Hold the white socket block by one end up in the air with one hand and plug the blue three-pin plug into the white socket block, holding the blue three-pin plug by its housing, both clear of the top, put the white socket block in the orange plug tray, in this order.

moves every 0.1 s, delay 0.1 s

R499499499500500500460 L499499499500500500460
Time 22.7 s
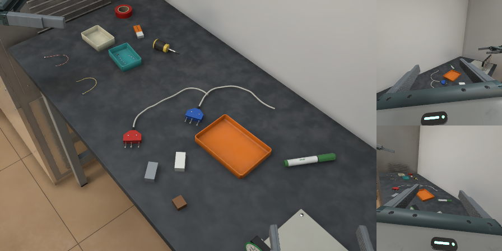C551 R552651315505507600600495495128e494695206 L436630442599507492493488401128e306671414

R497500501499500500460 L501500497499501500460
R493502505498500500460 L503501494498501501460
R483507514495500500460 L508506485493504503460
R470513525491500501463 L515511473488506506460
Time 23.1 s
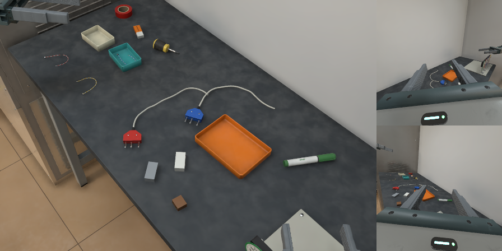C551 R550651317505509599600495496052e494695206 L437631440599508490492485401051e306671414

R458518536487501502500e508496504 L522516461482509509485
R448522543484501502500e512497513 L528519453479511511500
R444524547482501502500e516499525 L531522448477512513500
R442525549482500502500e518501537 L532523445476513515500
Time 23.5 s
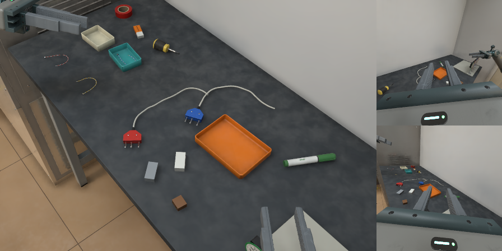C551 R536658330505525597600497495046e497694208 L446637427596515477484464408036e309665420

R442525549482501502500e519503550 L532524444476512517500
R441525548482501502500e518504561 L532524444477511518500
R441524548481501502500e517505571 L530523447479510518500
R441524548481501502500e514504580 L527520451482509517500
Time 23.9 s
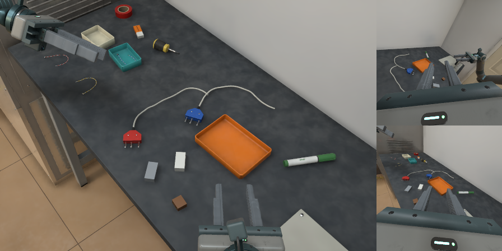C551 R517667347505544590600498495046e502696226 L456644410589525461483439423036e319662427

R441524548481501502500e509502586 L521515461486507513500
R441524547481501502500e503500590 L514510473491505509500
R443524546482501502500e496497589 L507505485
R444524545482501502500e493494585
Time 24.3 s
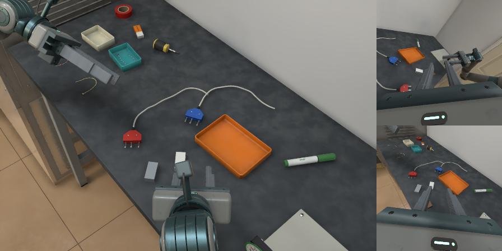C551 R499675362505562579600500494046e504696253 L462649400582529452486428432036e328663430

R453529543485500501500e497490565
R465534539489500501500e495493543
R480538531493500500500
R491536524
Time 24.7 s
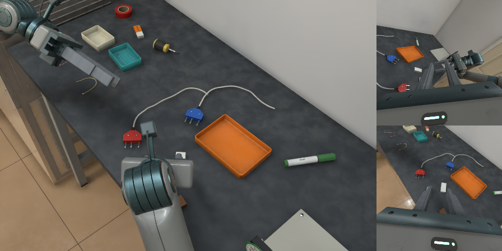C551 R487685376505572569600500493046e502694270 L462649400582530451486427433036e329663430

R497528516 L500499497
R499518509
hold
hold
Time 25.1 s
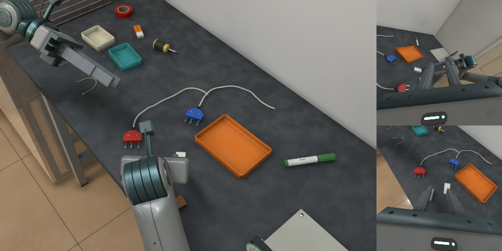C551 R486693381505573568600500493046e500696271 L462649399582530451486427433036e329663430

hold
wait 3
L500498498
R501498498 L500498497
hold
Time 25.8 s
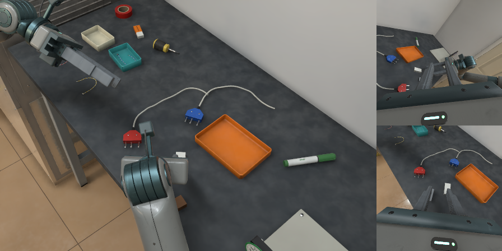C551 R486693381505573568600500493046e500697270 L462649399582530451486427433036e329663430

hold
R500499498
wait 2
R504502499
R510505499
R519512501
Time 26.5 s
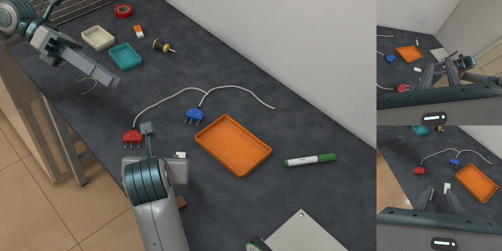C551 R487693380505573568600500493046e500697269 L462649399582530451486427433036e329663430

R526518502
R523524507
R517527510500500501500
R509527512
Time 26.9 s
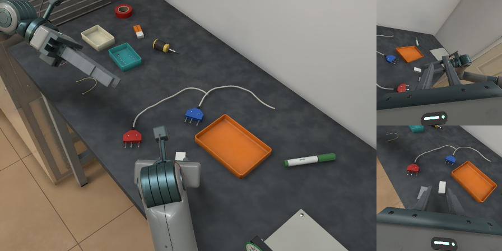C551 R494699382505573568600500493046e501697266 L462649399582530451486427433036e329663430

R504523511
R501516507
R500509504
hold
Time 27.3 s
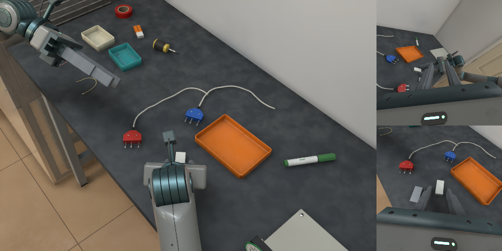C551 R495707386504573568600501493046e499698266 L462649399582530451486427433036e329663430

hold
hold
R500499499
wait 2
R500499499500500500460
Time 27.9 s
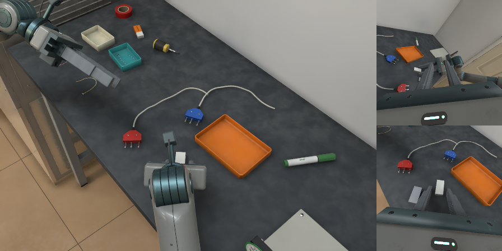C551 R495707386504573568600501493046e499699266 L462649399582530451486427433036e329663430

R500499499500500500460
R500499499500500500471
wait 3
R500497498
R500492498
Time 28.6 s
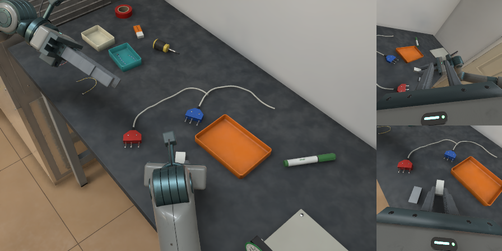C551 R495707386504573568600501493024e499699266 L462649399582530451486427433036e329663430

R499483499501499499500
R498471499503496498500
R495462500506491495500
R492457499510484491500
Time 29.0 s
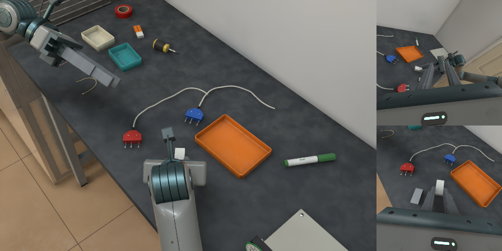C551 R495700386503572570600499497024e501696267 L462649399582530451486427433036e329663430

R488455500515477488500
R484454500518471485500
R482453500520469484500
R481453499521468484500e522483478
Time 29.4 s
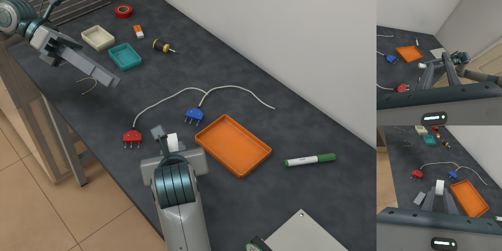C551 R491686387492559580596482522024e508691262 L462649399582530451486427433036e329663430

R481455498521469484500e521482481 L502501497
R482455497520469485500e522479484 L506504495
R483456497520470485500 L513508492
R483458496519470485500 L520514488
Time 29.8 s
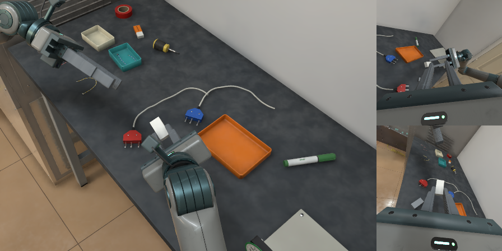C551 R485672386473544585578459546024e515685256 L463650398582530451486427433036e330664430

R485462496518473486500 L525517485
R488469496514478489500 L528517482500500501500
R491479497510485493500 L528515482
R495487498 L527512482
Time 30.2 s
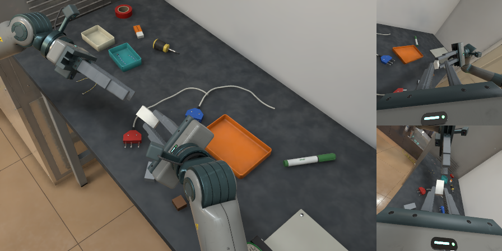C551 R481662386456535583558441556024e520679256 L472656393582530451487427433036e339670429

R497494498503496498500 L523509485
L516506489
L509502493
L504501496
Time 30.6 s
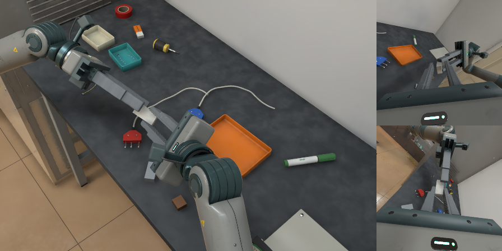C551 R480661385454534582555438556024e521678256 L478658390582530451487427433036e346673429

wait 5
R499499499
hold
hold
R499499499 L499499499500500500464
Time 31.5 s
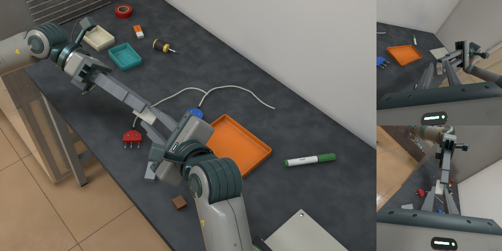C551 R480661386454534582555438556024e521678256 L478658389582530451487427433036e346673428

hold
R499499499
hold
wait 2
R499499499500500500540
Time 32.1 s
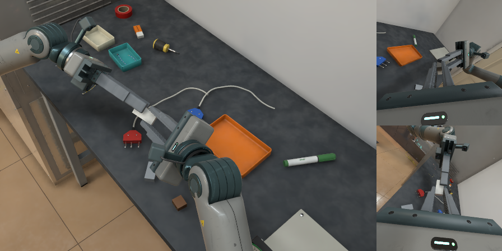C551 R480661386454534582555438556024e521678256 L478659389582530451487427433015e346673429

R499499499500500500540
R499499499500500500530
hold
R501498497
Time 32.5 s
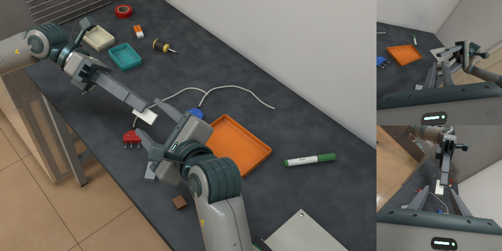C551 R480661386454534582555439556066e520678256 L478659389582530451487427433015e346673428

R503497493
R508495488499502500500 L499498502501500500500
R513494483498504501500 L498496507503500500500
R518499490494509503500 L495492519507501502500
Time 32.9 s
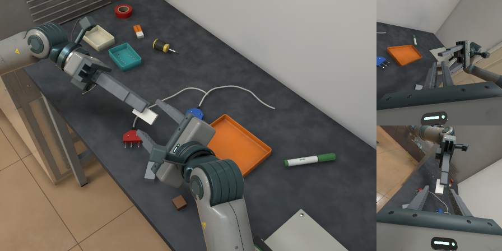C551 R482660383455535582556439556066e521677253 L478658390582531451487428432015e346673429

R520508504489517506500 L491488534512503503500
R521517522485524509500 L488484548517505505500
R521524535482531511500 L485481559521506506500
R521528543481535512500 L483479565523507507500
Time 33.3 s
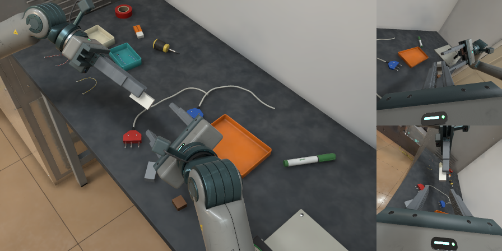C551 R488664387470543585572452550066e521677257 L475654403578542454486439422015e346664434

R521530545480537514500 L481477569524508508500
R520530545481538515500 L481477567523508508500
R520529543483539515500 L482478562521508508500
R519528541484539515500 L486482549517507506500
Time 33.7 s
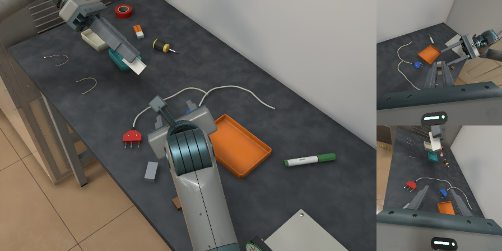C551 R494673400492557582592472528066e516679272 L470649423571557459484456412015e348653439

R518528539485539515500 L490487533512505505500
R517528538487538515500 L495492518
R515529537488537515500e467490560 L498496508
R514531535490533513500e480481549 L499498502
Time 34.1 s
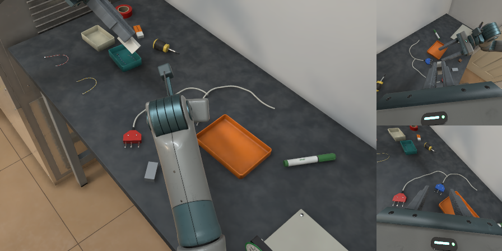C551 R501684415515571569599492486066e504679297 L467645434566565463480467408015e352645442

R513534532492526510500e492475537 L500498499501500500500
R511533524495518506500e501477523
R508525516e504483512 L500498498
R504516508e504490505
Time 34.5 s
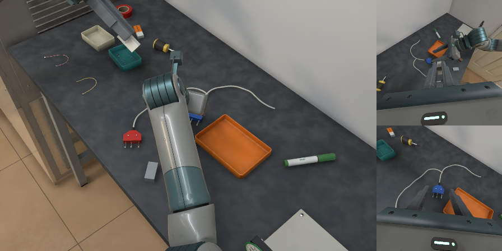C551 R505694424523578559593499464066e502672306 L467645435566566463480468407015e352644442

R502507503
hold
hold
hold
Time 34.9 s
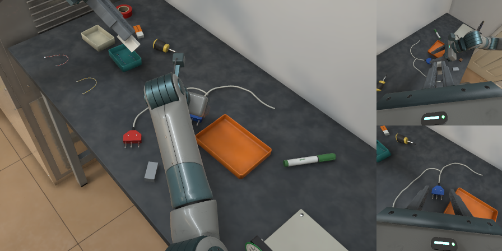C551 R505696425524578558593500463066e503671306 L467645435566566463480468407015e352644442

R500503500
R501507502
R501516506500499501500 L500499498
R502523510
R503526511
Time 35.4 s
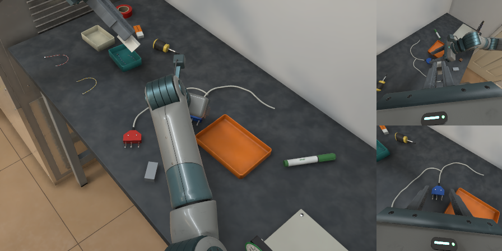C551 R506699427523578558593500463066e502672307 L467645435566566463480468407015e352644442

R504524510
R503517507
R502510504501500500500
R500504501
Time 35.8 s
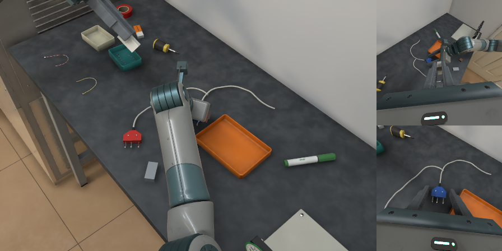C551 R507707430523578558593500463066e500673308 L467645435566566463480468407015e352644442

hold
hold
hold
R500499499500500500460
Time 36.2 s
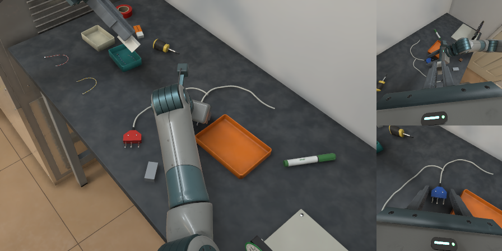C551 R507708430523578559593501463066e500674308 L467645434566566463480468407015e352644442

R500499499500500500460
R500499499500500500460
R500499499500500500490
R500499499500500500490
R500499499500500500490
R499498498
R499495498
R499490498
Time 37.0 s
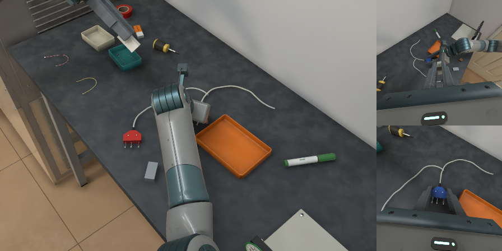C551 R507708430523578559593501463047e500674308 L467645435566566463480468407015e352644442

R500479497500498499500
R500469495500496498500
R499462489499489494500
R498459482498481490500
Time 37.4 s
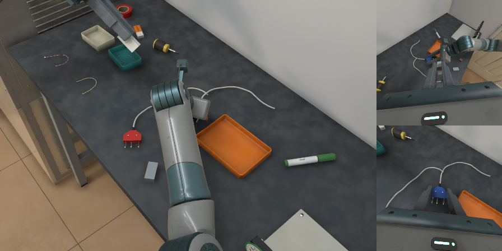C551 R507701430522577559594499466047e503670308 L467645435566566463480468407015e352644442

R497461475497473485500
R495462471497467482500
R493466469497463480500
R491468469497462479500
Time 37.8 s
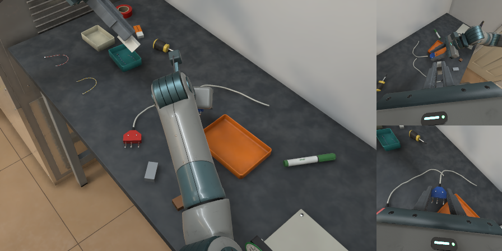C551 R506689423517576563598483494047e513664300 L467645434566565463480468407015e352644442

R490470471498462479500
R488472472498462479500
R487475474499462478500
R485476476500462478500
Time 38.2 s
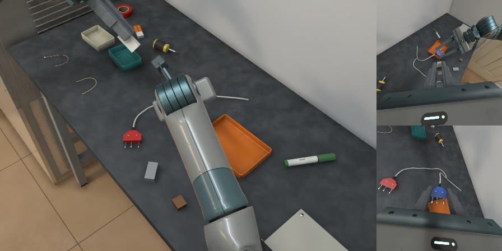C551 R502680414509575566586461533047e523655291 L467645434566566463480468407015e352644442

R483479477501462478500
R482480479502462478500 L500499498
R482482480502462478500 L503499495
R480484482503463478500 L507500490
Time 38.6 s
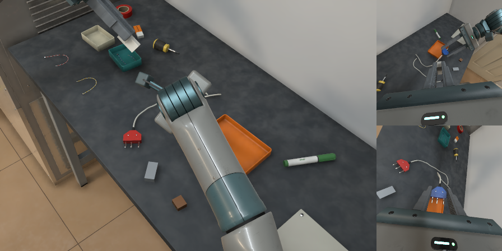C551 R497674407499573568553442562047e529647285 L467645434566566463480468407015e352645442

R479486484504463478500 L515502480
R477488485505463478500 L522504471
R476490487506463478500 L528506464
R474492489507464478500 L532507460
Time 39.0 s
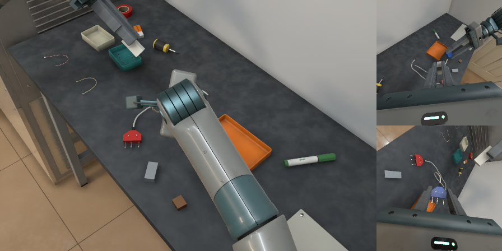C551 R491669403489572569509432573047e532641281 L472646429566566463481468407015e357646442

R473494491508464478500 L534507457
R471496492509464478500 L534506457
R470497494509465478500 L531506459
R471498496509466480500 L527505464
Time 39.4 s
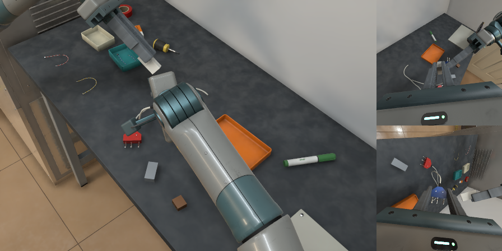C551 R482668400479570568464429561047e534638280 L483649416566566463481468407015e368649441

R478496501508472483500 L519504473
R487492506506479487500 L512501483
R496488511504487492500 L506500491
R503486512
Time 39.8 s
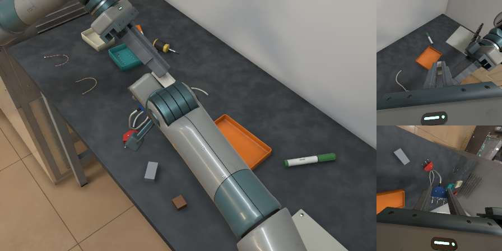C551 R476667401471569567436434541047e533635283 L489650408566566463481468407015e373650440

R505489510
R505492506
hold
hold
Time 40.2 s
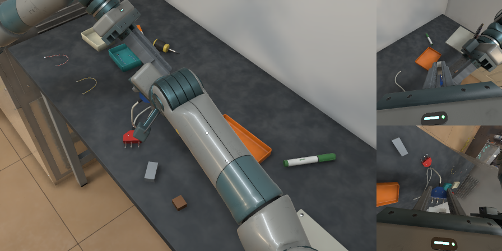C551 R477664405470569566433436537047e533633284 L490650407566566463480468407015e373650440

hold
hold
R501496499501499499500
R502494499
R503493499
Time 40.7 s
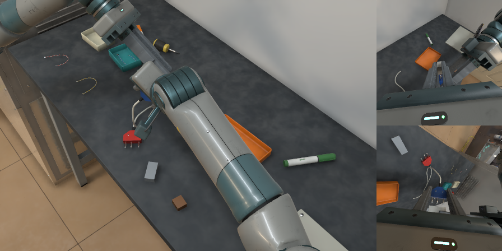C551 R477663405470569566433436537047e533632284 L489650407566566463480468407015e373650440

R504494499
R504495499
R505494499 L499500498
R506493499 L499500498500501501500
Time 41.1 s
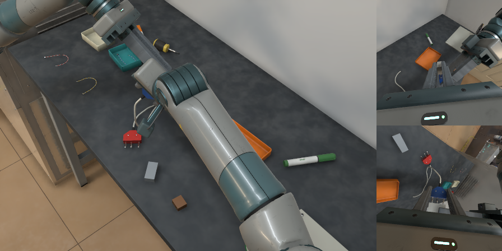C551 R479662405470569566432436536047e533631284 L489650407566565463480468407015e373650440

R506492500 L498501499
R506492500 L498501499
R507491500 L497503498
R508491501502501499500 L496504498501501502500
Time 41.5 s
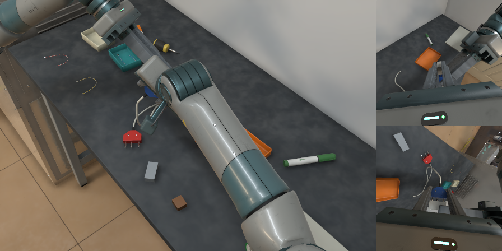C551 R480660405470569566433436537047e533630284 L489650407566566463480468408015e373651440

R507491500 L496504498501501503500
R507491501 L495505498
R508490501502501499500 L494506497500501504500
R508490501 L494507497
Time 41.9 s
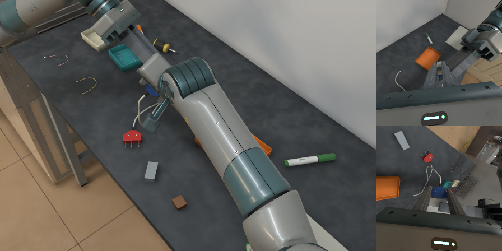C551 R481659406470569565432436536047e533630284 L489650408566566463480468407015e373650440

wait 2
R505494499 L498503497500501502500
R503495498502501499500 L500500497500501501500
R502497497501501500500 L501497497500501500500
R500498497501500500500 L502495498500500499500
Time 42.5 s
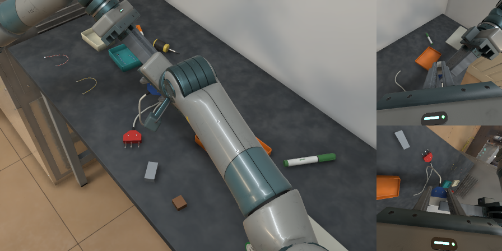C551 R481659406470569566432436536047e534629284 L489650407566566463480468407015e373650440

hold
hold
hold
R498500498 L501497499
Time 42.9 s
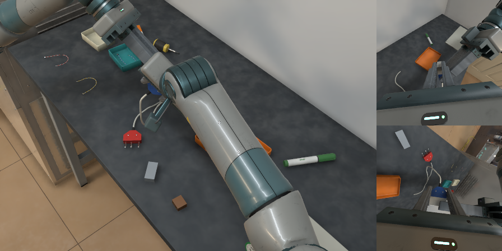C551 R482659405470569566432436536047e534629284 L490650407566566463480468407015e373650440

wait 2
L501497499500500499510
L499496500500500499507
L495491502
L489486506
R500501497499501502500 L479478510
R504502498498503504500 L469472515
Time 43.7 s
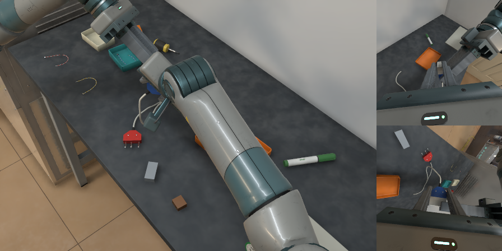C551 R481659405470569566432436536047e534630284 L487647409566565463480468407022e371649440

R510503499494507509500 L460472516
R518506500490512515500 L452472518e465488505
R526510500486518522500 L448474519e459488504
R532513500483522526500 L448476518
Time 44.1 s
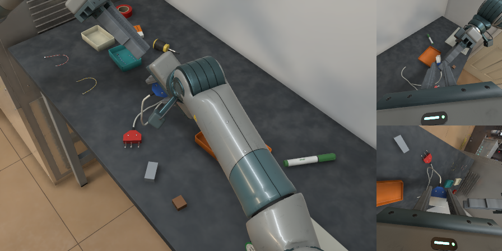C551 R486661406467570563447431549047e534631283 L473638415567565463480468407022e360644442

R536516499481525528500 L458481514
R537519499479526528500 L470486509
R538521499478527527500 L483492504
R538524500478527527500
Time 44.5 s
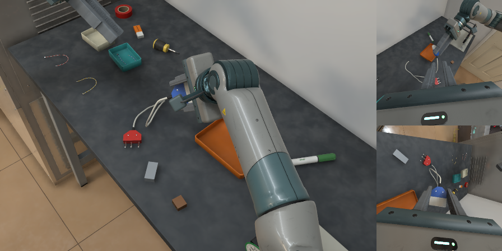C551 R498667406462573557486434574047e533634284 L462633420567565463480468407022e350641443

R538527500477528526500
R539531500476529526500
R539533500475529525500
R539535500475529523500
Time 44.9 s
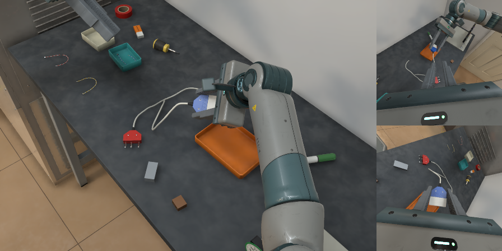C551 R509675406457574551523454586047e532635286 L461633420566565463480468407022e349641443

R537537500475528521500
R537538498476527519500
R535541493481522515500
R533542488486516510500
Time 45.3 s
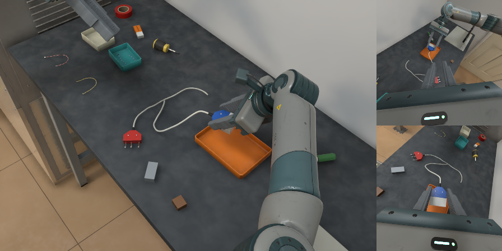C551 R522689406452577543558491581047e527637295 L461633420566565463480468407022e349641443

R529543483492509505500
R524540482496505502500
R518534484
R512525488
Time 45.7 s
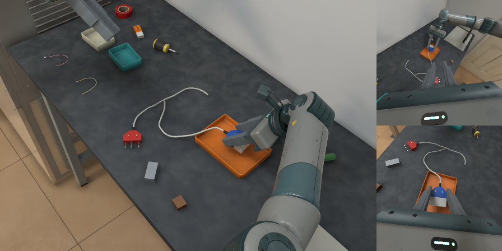C551 R531702401452577542565499576047e525642296 L461633420566565463480468407022e349641443

R507516492
hold
R501503497
hold
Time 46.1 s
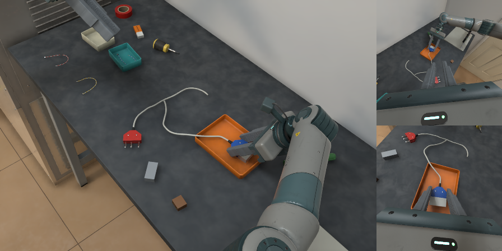C551 R532706400452577542565499576047e525644296 L461633420566565463480468407022e349641443

hold
hold
R499499499500500500517 L500499498500500500538
hold
